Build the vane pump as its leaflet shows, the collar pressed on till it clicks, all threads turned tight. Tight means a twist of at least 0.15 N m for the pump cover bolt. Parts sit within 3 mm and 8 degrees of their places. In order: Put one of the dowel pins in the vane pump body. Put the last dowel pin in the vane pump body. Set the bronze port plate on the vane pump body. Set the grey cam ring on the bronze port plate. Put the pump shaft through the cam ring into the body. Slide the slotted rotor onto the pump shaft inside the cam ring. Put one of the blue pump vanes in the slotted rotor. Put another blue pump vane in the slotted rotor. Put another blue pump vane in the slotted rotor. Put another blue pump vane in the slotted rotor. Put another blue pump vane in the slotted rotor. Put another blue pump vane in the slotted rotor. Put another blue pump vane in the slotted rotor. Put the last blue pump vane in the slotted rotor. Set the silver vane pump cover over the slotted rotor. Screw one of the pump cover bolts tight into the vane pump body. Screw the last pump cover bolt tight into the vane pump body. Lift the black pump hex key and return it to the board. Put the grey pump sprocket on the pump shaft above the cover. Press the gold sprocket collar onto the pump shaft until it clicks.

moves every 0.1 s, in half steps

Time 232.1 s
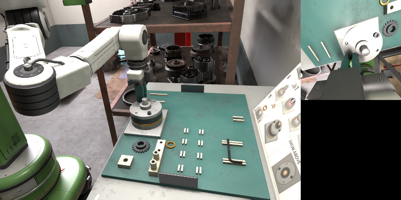C531 R483608426500600500458500409011e433554356

R502500499500622500500e495528503
R502500499499624498500
R502500499499624498500e496528505
R500500500501622497500
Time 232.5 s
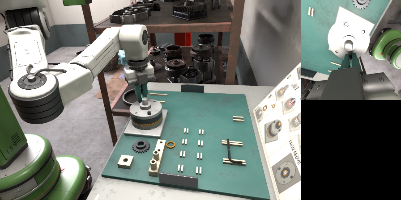C531 R484608426500600500403500476011e433560357

R500500500501596497500
R499500498500550500500
R499500498500514500500
hold
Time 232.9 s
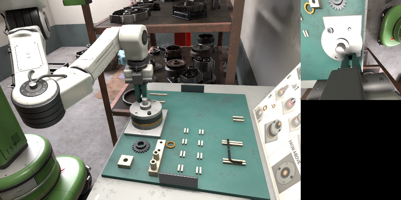C531 R484608426500600500400501509011e432564358

hold
R499500498500500500510
R499500498500500500505
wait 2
R500500500500498500500
hold
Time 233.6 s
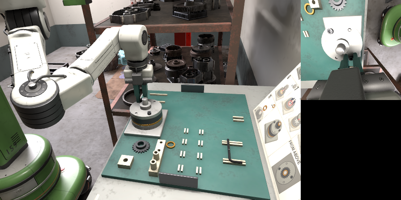C531 R484608426501600500400501509016e432564358

R500498500500474500500e504486498
R500498500500430500500
R500500500500396500500
R500500500500384500500e503470494
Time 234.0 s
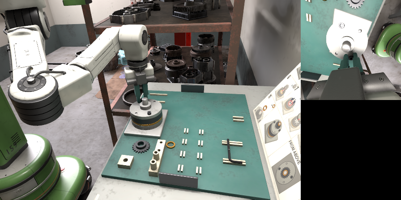C531 R484608426500600500406500466016e432560357

R500498500500382500500
R498500501498382501500e505466493
R498500501498382501500
R500498500500382500500
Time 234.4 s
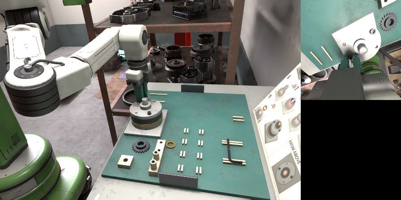C531 R484608426500600499464500407016e434553356

R500500500500382500500e503472496
R500500500500384500500
R500498500500384500500
R500498500498382501500
